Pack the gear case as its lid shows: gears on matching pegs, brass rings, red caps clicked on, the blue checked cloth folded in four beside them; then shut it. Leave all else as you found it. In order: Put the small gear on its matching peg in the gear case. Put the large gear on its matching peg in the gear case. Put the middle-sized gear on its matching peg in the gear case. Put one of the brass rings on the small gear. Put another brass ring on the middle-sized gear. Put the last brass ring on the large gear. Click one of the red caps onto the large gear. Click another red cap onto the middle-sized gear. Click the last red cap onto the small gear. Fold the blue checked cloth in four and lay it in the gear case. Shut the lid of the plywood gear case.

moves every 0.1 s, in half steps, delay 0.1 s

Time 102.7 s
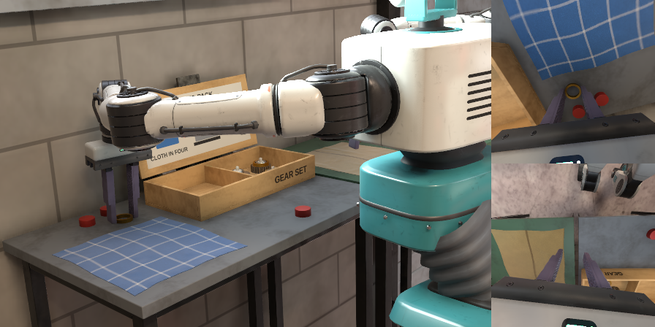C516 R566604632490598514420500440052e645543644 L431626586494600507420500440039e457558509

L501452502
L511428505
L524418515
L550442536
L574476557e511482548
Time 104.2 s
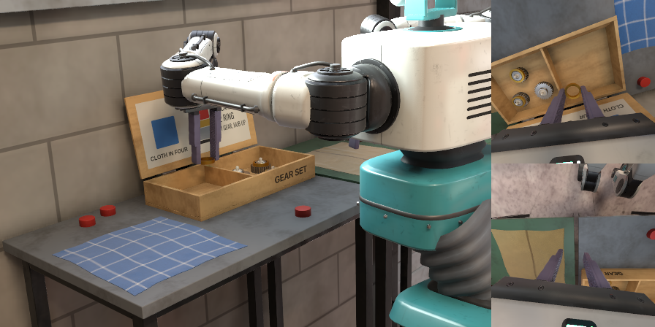C516 R566604632490598514420501440052e645543644 L480607632495600507420500440039e480549553

L565504565
L552512552
L527516530
L508516509
L497514499
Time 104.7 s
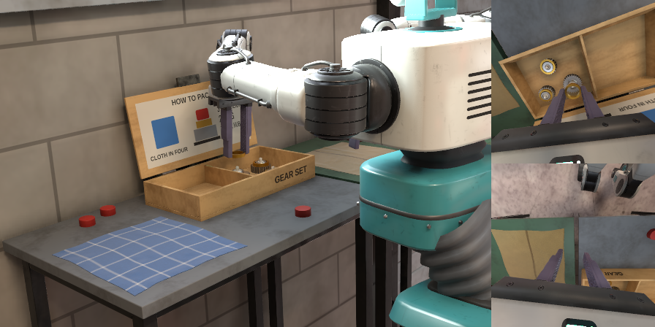C516 R566604632490598514420500440052e645543644 L491610643494600507420499440039e494550563

L497510499
hold
hold
hold
L500516500
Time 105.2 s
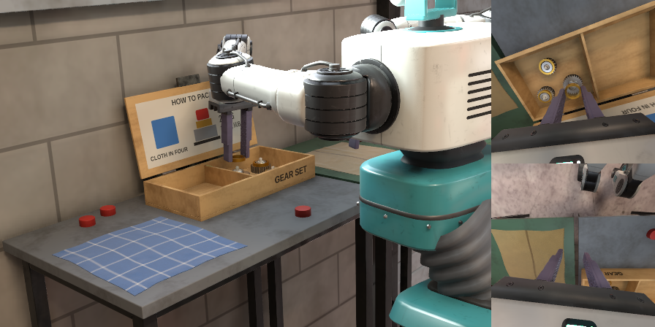C516 R566604632490598514420500440052e645543644 L491612643494600507420500440039e494551563

L502530499
L500530500
L500522500
L502520499
L500518500500500500513
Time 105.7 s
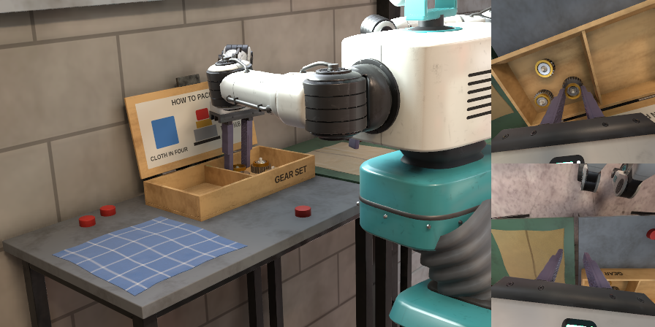C516 R566604632490598514420500440052e645543644 L491619643494600507420500440039e493554563

L500512500
L500504500
hold
hold
hold
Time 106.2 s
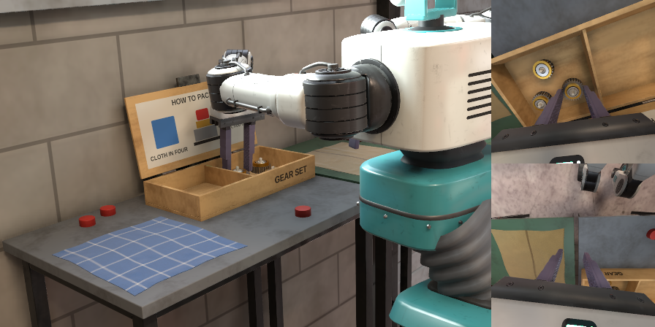C516 R566604632490598514420500440052e645543644 L491620643494600507420500440052e493555563

L500500500
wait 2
Re500502500 L500480500e501482502
L499456498
L490432492
L478422481500500500497
L451446463
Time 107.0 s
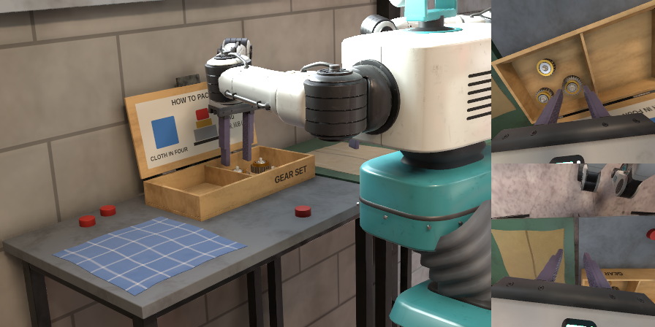C516 R566604632490598514420500440052e645543644 L489609642494600508420500440052e491548561

L429480444
L419498436e431498443
L419506436e438498440
L420506438
L419508436
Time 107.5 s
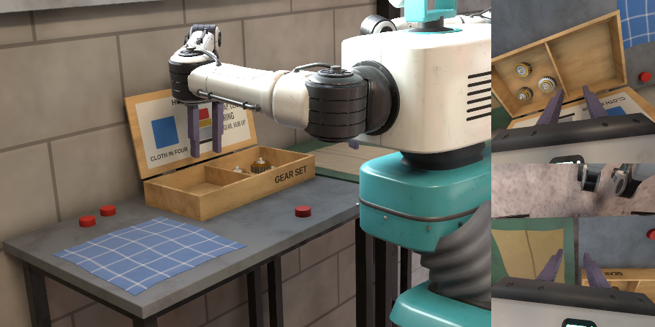C516 R566604632490598514420500440052e645544644 L469605626494600508420500440049e473548544

L419508436
L417508437
L417506437
L419506436e473500448
L420508438e478498452
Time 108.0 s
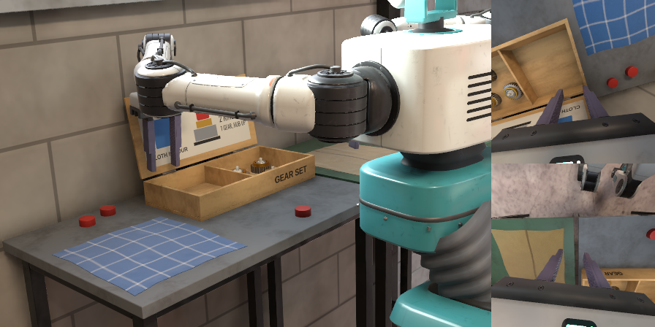C516 R566604632490598514420500440052e645543644 L446607608494600508420500440049e463550528

L420506438e481500457
L419506436
L419508436
L420510438
L423514443
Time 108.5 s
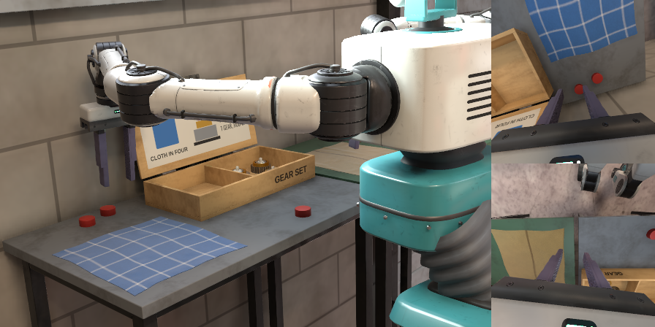C516 R566604632490598514420500440052e645543644 L424609590495600508420500440049e459551517

L441532455
L464550471
L482542488
L494520499
L501506502
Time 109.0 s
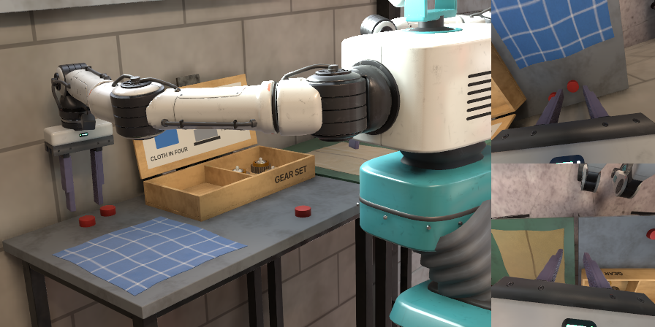C516 R566604632490598514420500440052e645543644 L412618582495600507420500440049e458555515

hold
hold
L501514502
L503530501
L503534501
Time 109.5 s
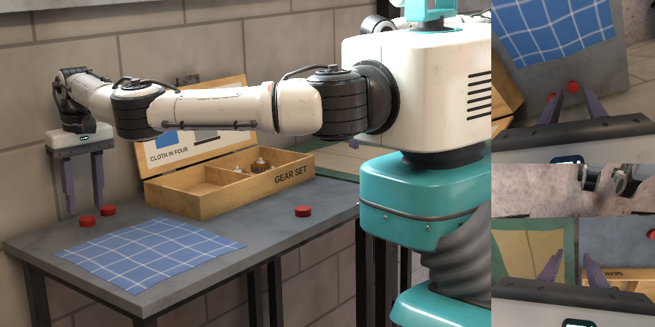C516 R566604632490598514420500440052e645543644 L413621582494600507420500440049e458557514

L500528500e500506500
L500516500e498498504
hold
hold
L500498500500500500460
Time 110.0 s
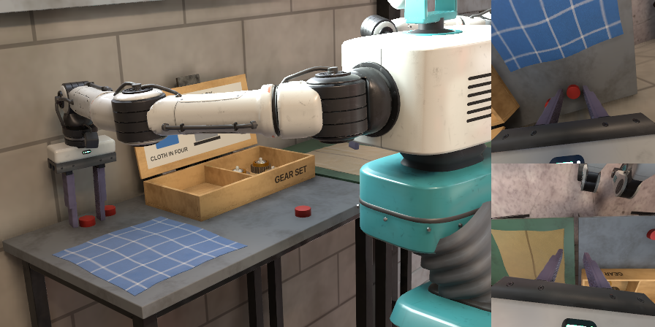C516 R566604632490598514420500440052e645544644 L413626582494600507420500440049e458557514

L500500500500500500460
L500500500500500500460
L502500499500500500460
L502500499500500500490
L500500500500500500490
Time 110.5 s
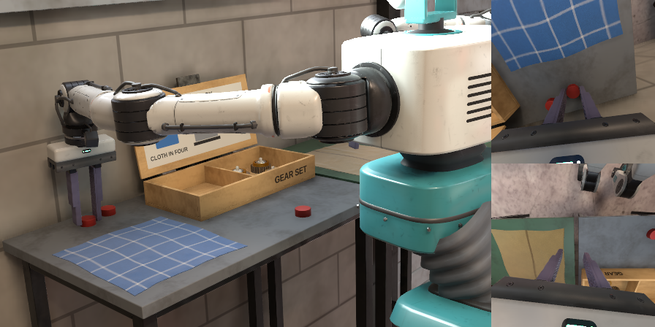C516 R566604632490598514420500440052e645544644 L413625582494600507420500440033e458557514

L500496500500500500490
L501478502
L506456506
L524434518
L544424533
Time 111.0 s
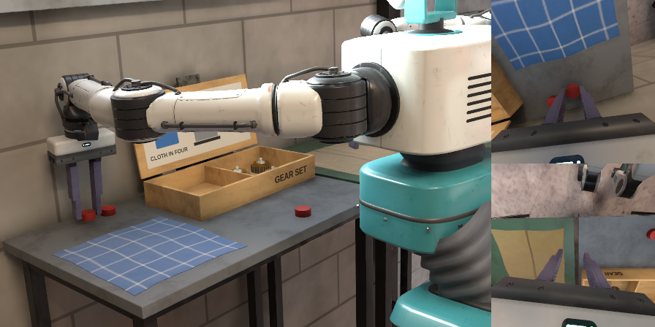C516 R566604632490598514420500440052e645544644 L414619583494600507420500440033e458554514

L562442550
L576470560499500498500
L581488564
L585494566e514492543
L587498565e517492547
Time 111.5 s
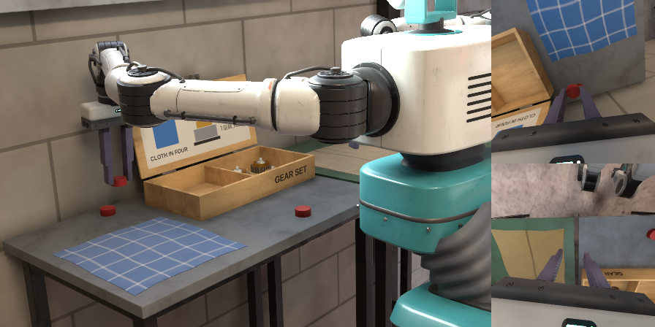C516 R566604632490598514420500440052e645543644 L433608598494600507420500440033e461550524

L585498566e521496549
L585498566e526498553
L585498566e531496557
L585496566
L583496567
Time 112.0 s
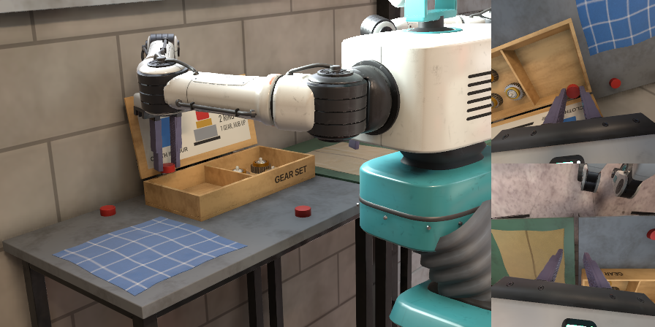C516 R566604632490598514420500440052e645543644 L457607616494600507420500440033e469549539

L583496567
L585498566
L585498566
L582498565
L571504556e567492554
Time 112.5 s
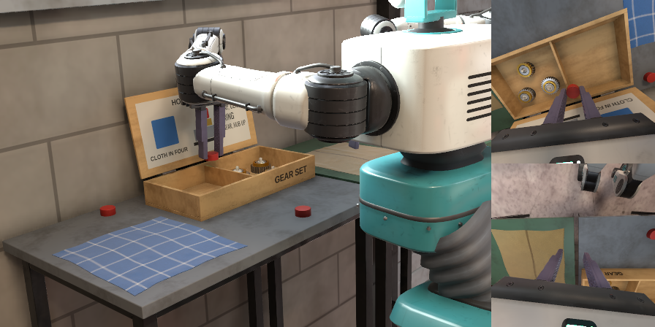C516 R566604632490598514420500440052e645543644 L481606635495600507420500440033e486548558

L556514544
L531518525
L507520507
L498514501
L499510498
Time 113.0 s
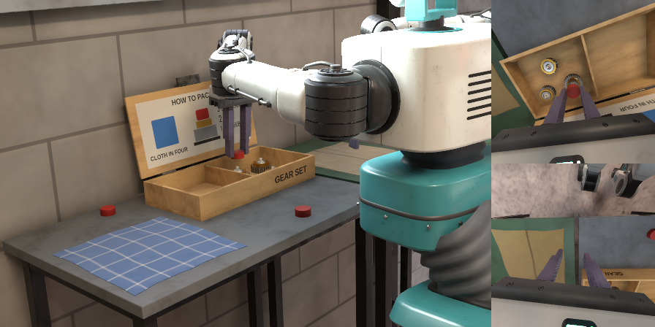C516 R566604632490598514420500440052e645543644 L491610643495600507420500440033e494549563

hold
hold
hold
L500512500
L500524500
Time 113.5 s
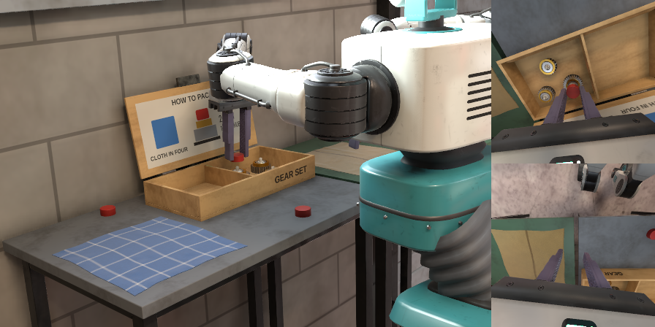C516 R566604632490598514420500440052e645543644 L491612643495600507420500440033e494550563

L500526500
L500522500
L500524500
L500528500
L500536500
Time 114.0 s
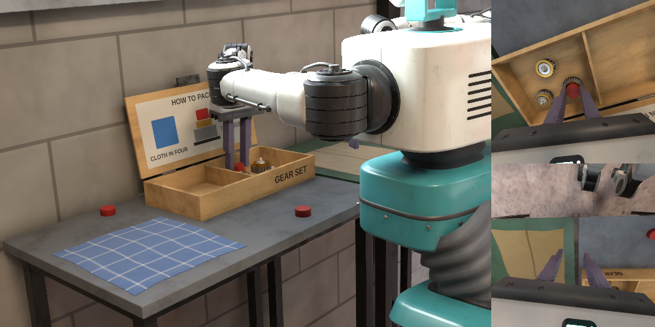C516 R566604632490598514420500440052e645543644 L491617643494600508420500440033e493553563

L500544500
L501534497
L501518497
L501508497
L501502497497500499512
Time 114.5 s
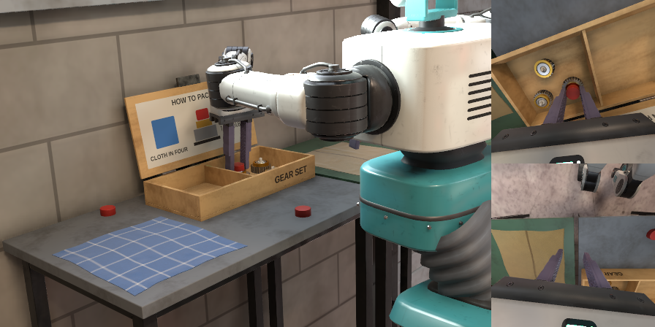C516 R566604632490598514420500440052e645543644 L491619643494600508420500440033e493554562

L502496499
L502494499
L502492499
hold
hold
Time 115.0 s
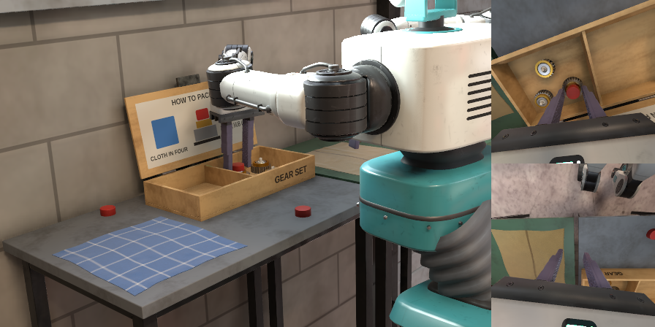C516 R566604632490598514420500440052e645543644 L491618643494600507420500440045e493554563

hold
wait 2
L500478500
L499452498
L494424494e499456498
L486412486500500500505e489448488
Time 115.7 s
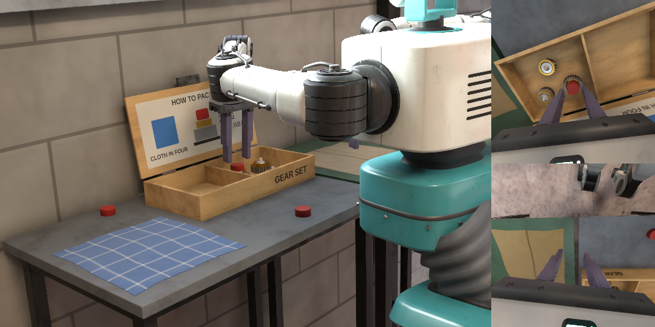C516 R566604632490598514420500440052e645543644 L491608642494600507420500440045e493548563

L461436463504502502500
L436474440507506503500
L422500427508506504500
L424512426508506504500
L425516427507506503500e429514408
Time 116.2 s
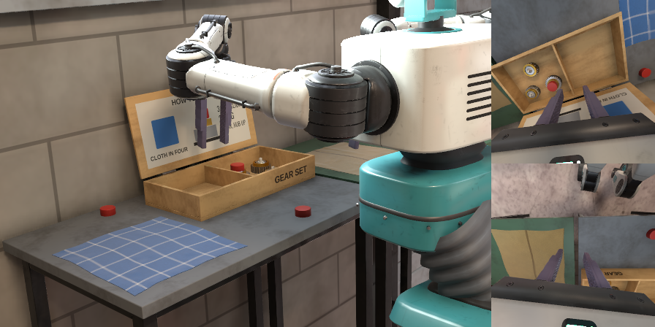C516 R566604632490598514420500440052e645543644 L474600626491599514417500444050e472546543

L422516427505506504500e442510409
L422516427505506504500e452512410
L424516426505506504500
L424514426506506506500
L422514430508506504500
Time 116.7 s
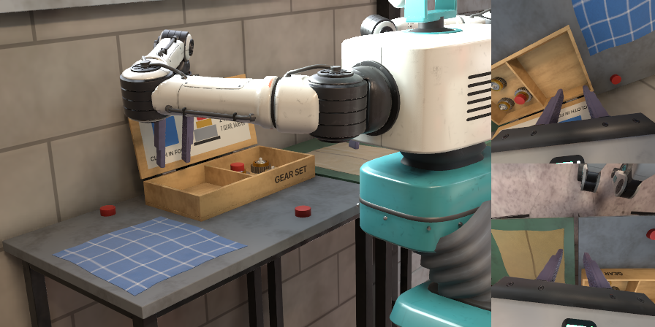C516 R566604632490598514420500440052e645543644 L453604606487597521414500449050e459550517

L416516438508506504500
L408516453508506504500
L402516479508506504500e494504470
L400520502506506506500
L423538511503504505500
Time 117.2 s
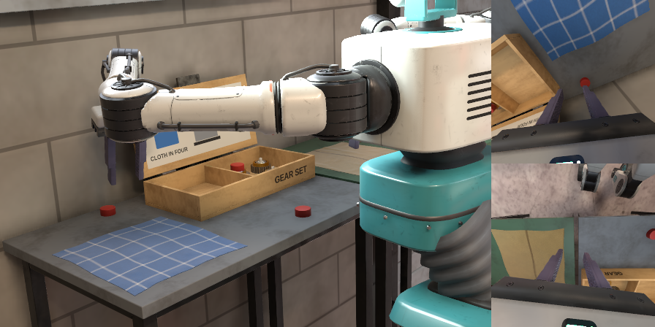C516 R566604632490598514420500440052e645543644 L427609596485595529411500454050e456553505

L452554511502502503500
L476542507
L492520503
L501506502
hold
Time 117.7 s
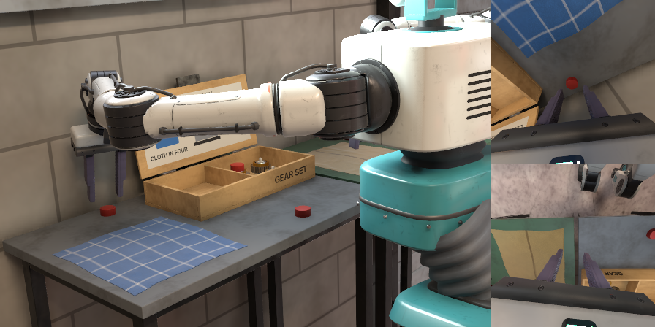C516 R566604632490598514420500440052e645543644 L420617598484594530411500455050e457557507

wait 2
L500500500
L500502500
L499516503
L499528503
L499532503
L501528502
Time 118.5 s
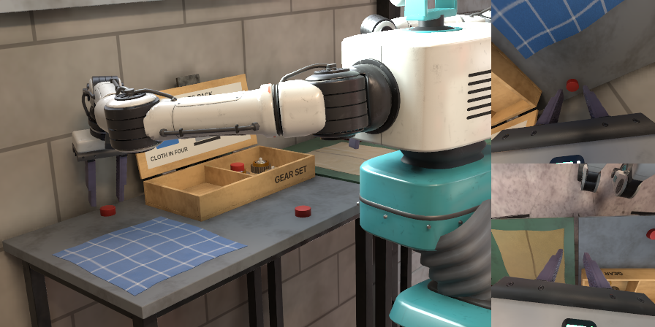C516 R566604632490598514420500440052e645543644 L420622598484594530411500455050e457559507

L500516500
L500504500
hold
L500500500500500500460
L500500500500500500460
L500500500500500500460
hold
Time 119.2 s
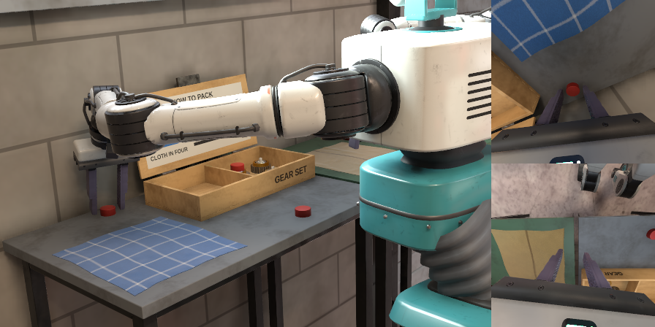C516 R566604632490598514420500440052e645543644 L420625598484594530411500455050e457560507

L500500500500500500460
L500500500500500500490
L500496500500500500490
L500476500500500500490
L504452499
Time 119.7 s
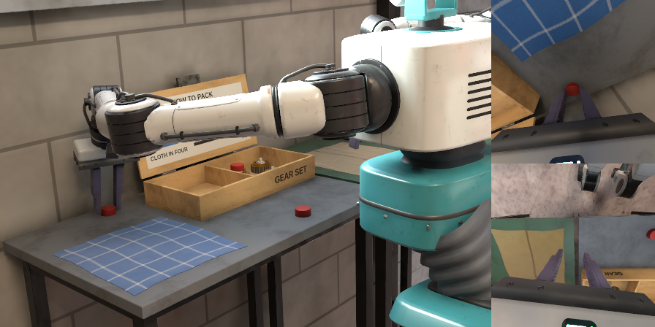C516 R566604632490598514420500440052e645543644 L420623598484594530411499455032e457559507

L519430497
L540422492e496464479
L571444491
L598476495
R500500500 L599494518
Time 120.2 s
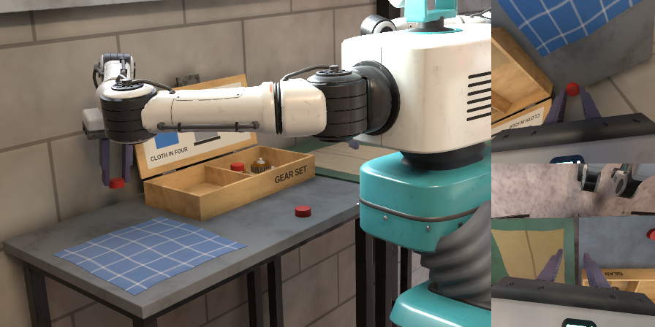C516 R566604632490598514420500440052e645543644 L432608597484594531411499455032e456553502

L595498545
L589498568
L581498578e516492578
L577498579502500499500e521488582
L577498579
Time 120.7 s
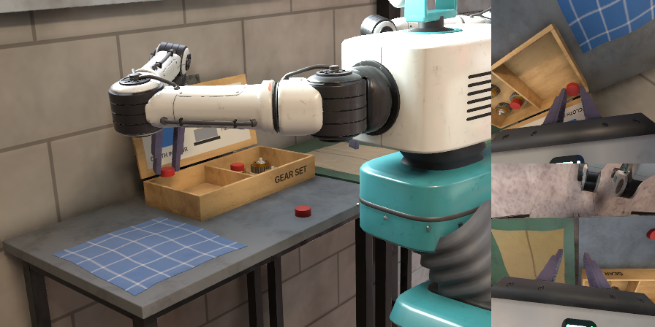C516 R566604632490598514420500440052e645543644 L459607614484594530411499455032e460552520

L577498579
L577496579
L577496579
L578496580
L578498580e562490579
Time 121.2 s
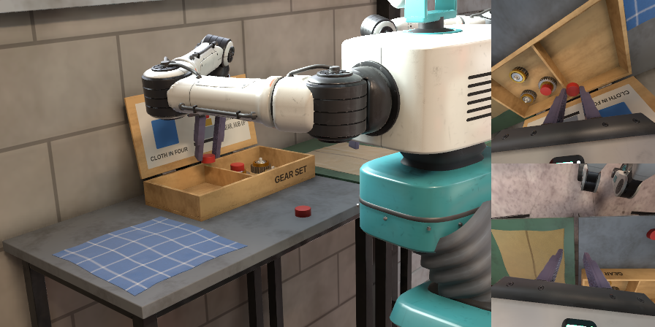C516 R566604632490598514420500440052e645543644 L479606634485594530411500455032e472551544

L577498579e569488574
L577496579
L574500575
L564506568
L550512553
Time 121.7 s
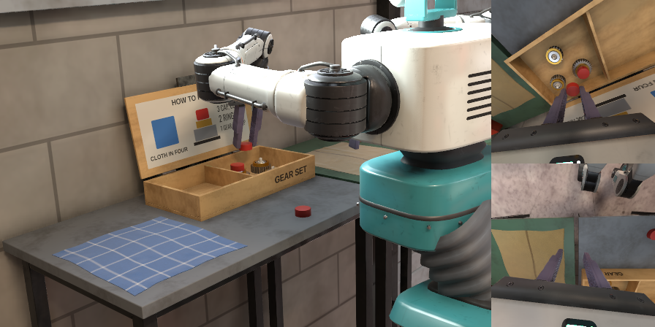C516 R566604632490598514420501440052e645543644 L500606656485594530411500455032e496549564

L527516530
L508518509
L498514501
L498510501
hold
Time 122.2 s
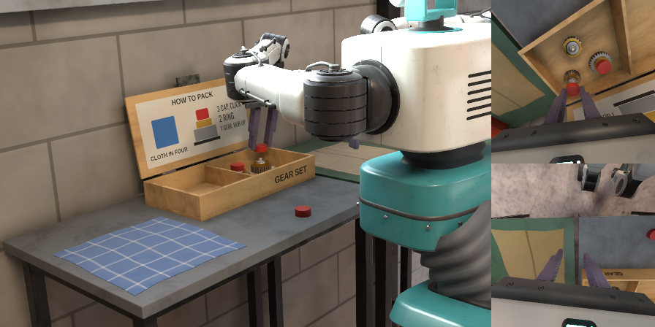C516 R566604632490598514420500440052e645543644 L505610661484594531411500455032e501552567

hold
hold
L499512498
L499524498
L499528498
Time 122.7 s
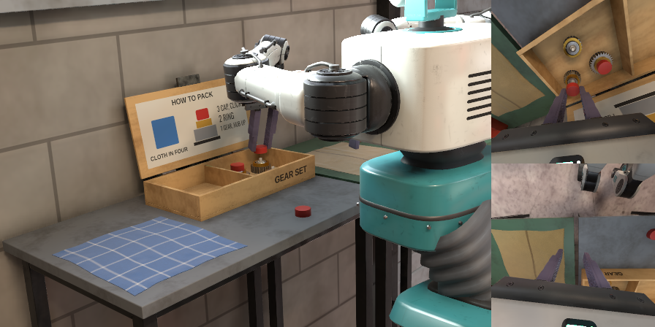C516 R566604632490598514420500440052e645543644 L505612661484594531411500455032e501553567

L500524500
L500524500
L500528500
L500536500
L500544500
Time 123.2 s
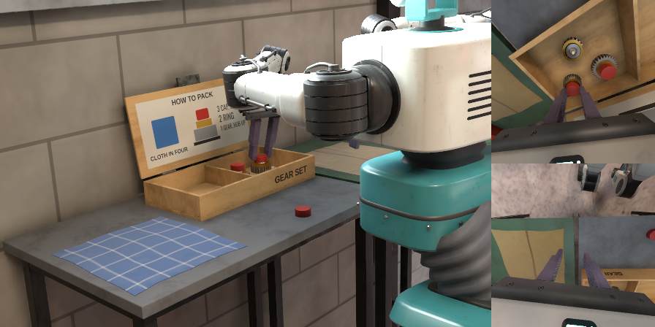C516 R566604632490598515420500440052e645543644 L505616661484593532411500455032e500556566

L500534500
L502522499e503502501
L502514499e503498501
L502506499496500498513e506500501
L502502499e505496504
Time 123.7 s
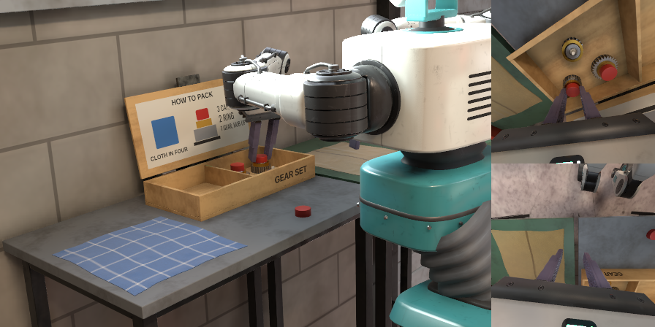C516 R566604632490598514420500440052e645543644 L505617661484594531411500455032e500555566

L502498499
hold
L500498500500500500500
hold
L500500500
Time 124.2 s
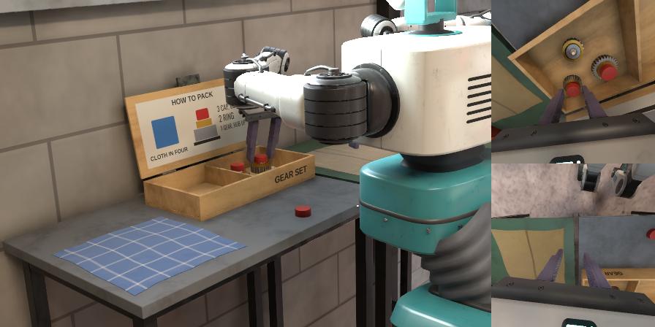C516 R566604632490598514420500440052e645544644 L505617661484594531411500455045e501554567

hold
hold
L501480497
L502458492500500500505
L507446471
L515446447497498499500
